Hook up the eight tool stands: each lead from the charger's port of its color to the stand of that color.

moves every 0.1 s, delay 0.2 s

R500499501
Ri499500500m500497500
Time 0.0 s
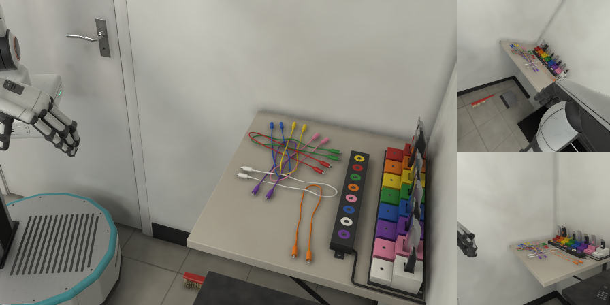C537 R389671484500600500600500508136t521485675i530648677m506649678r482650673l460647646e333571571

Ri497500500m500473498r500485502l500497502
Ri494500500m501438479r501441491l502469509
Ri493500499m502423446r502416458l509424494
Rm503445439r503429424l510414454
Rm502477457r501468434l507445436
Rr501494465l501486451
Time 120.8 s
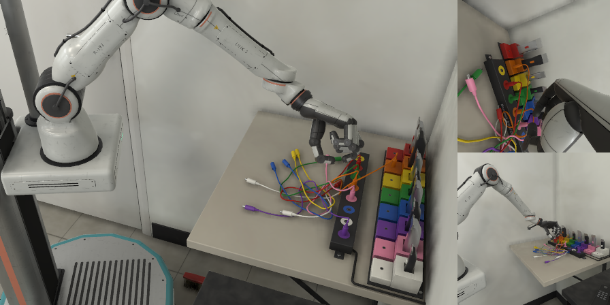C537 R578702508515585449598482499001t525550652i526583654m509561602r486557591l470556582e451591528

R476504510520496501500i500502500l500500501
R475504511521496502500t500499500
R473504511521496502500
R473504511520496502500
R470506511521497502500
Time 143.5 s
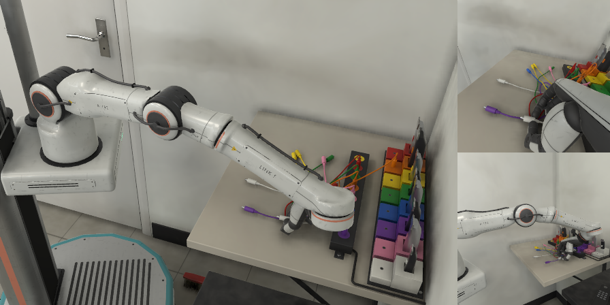C537 R545727475462590519546500589000t524551654i526580657m509564589r486561579l469559572e471645480

hold
Rt501509496i501492496
Rt502510496i502490496
Rt502512495i502489495
Rt502514494i503487493
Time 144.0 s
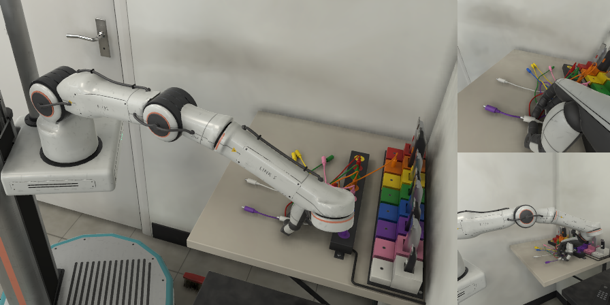C537 R545727475462590519546500589000t524552654i526580656m509564589r486561579l469559572e471645480

Rt502515493i503485492
R498502500500500501500
hold
hold
hold
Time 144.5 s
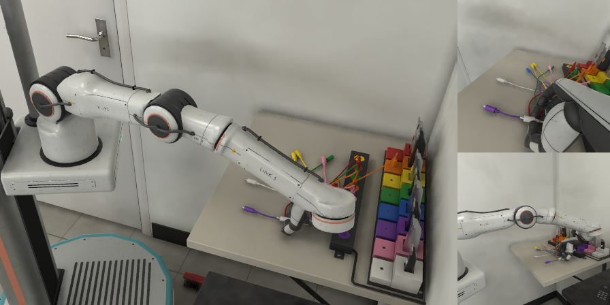C537 R545727475462590520546500589000t524552654i527579656m509564589r486561579l469559572e471647480

R498496501
R498492501
R498486501t502513494i501487493
R498483500t501508497i500491496
R499482500t501506498i500493497
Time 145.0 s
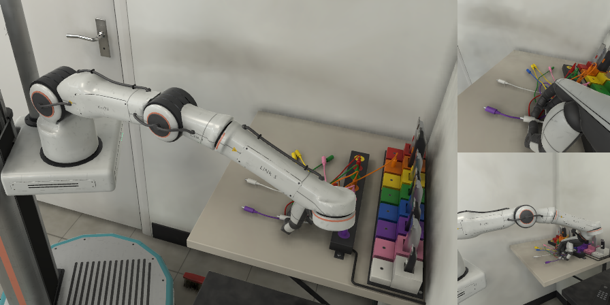C537 R545725475461590519546501589000t524552654i527579656m509564589r486561579l469559572e471644480

R499484501
R499489501
Rt502507497
R499499501
hold
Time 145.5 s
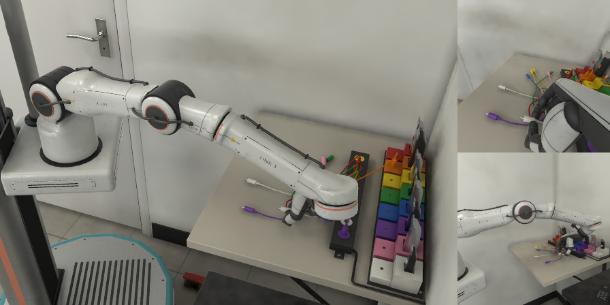C537 R545718475461590519546501589000t524552655i526580657m509564589r486561579l469559572e470641480

R499499502501500500500
R502498506504500498500
R505498512508500497500
R507498516510500497500t501508496i502492496
R509497517510500497500t501510496i502490495
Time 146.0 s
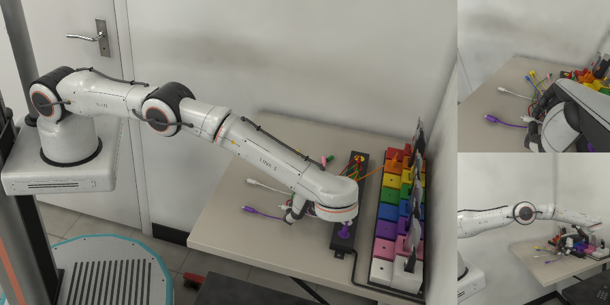C537 R547718479464589526546492589000t524551655i526580657m509564589r486561579l469559572e471643480

R510495518509500497500t501511495i502489494
R509495517508500497500t502513494i502488493
R505496511t502514493i503486492
R501498505t502516493i503485492
R499499502501501500500t502514494i502487493
